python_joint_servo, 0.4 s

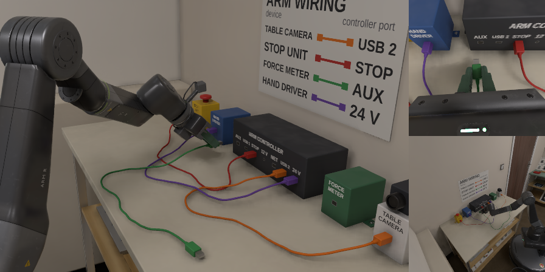R joints -4 34 80 -46 36 68, 722 -99 58, 59 -38 -71, -55 -84 0, 17. Torso joints 185. Base. Camera -271 -520 473, 86 38 -35, 41 -91 0
arm.servo_j([-0.061, 0.597, 1.400, -0.799, 0.627, 1.183])
arm.gripper.move(0.017)
torso.move(0.185)
base.move(0.000, 0.000, 0.000)

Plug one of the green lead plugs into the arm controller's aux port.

arm.servo_j([-0.048, 0.665, 1.342, -0.852, 0.678, 1.284])
arm.gripper.move(0.000)
